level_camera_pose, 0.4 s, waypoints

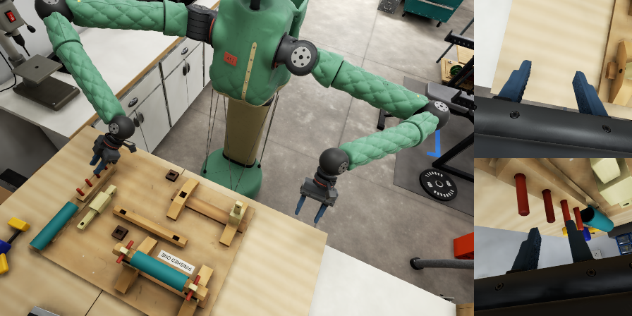R -463 908 534, -57 72 -40, 57 0 -82, 36. L 322 820 334, -22 82 -53, -92 0 39, 58. Base. Camera 1018, 8 83 56, 100 -10 0
R384727384443572460557500418036 L580705333478582447408500539058 B500500500

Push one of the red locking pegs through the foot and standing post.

R383732383442572461556500417036
